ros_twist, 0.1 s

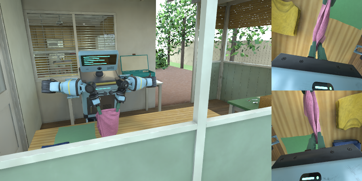R 466 -63 1038, 0 25 -97, 100 1 0, 8. L 470 67 1042, 0 -26 -97, -100 0 0, 8. Base. Camera 1738 -215 1547, -91 31 -26, 33 94 -2

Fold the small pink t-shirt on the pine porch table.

right_twist: {linear: {x: 0.000, y: 0.000, z: 0.000}, angular: {x: 0.00, y: 0.00, z: 0.00}}
right_gripper: {position: 0.008}
left_twist: {linear: {x: 0.000, y: 0.000, z: 0.000}, angular: {x: 0.00, y: 0.00, z: 0.00}}
left_gripper: {position: 0.007}
cmd_vel: {linear: {x: 0.000, y: 0.000}, angular: {z: 0.00}}
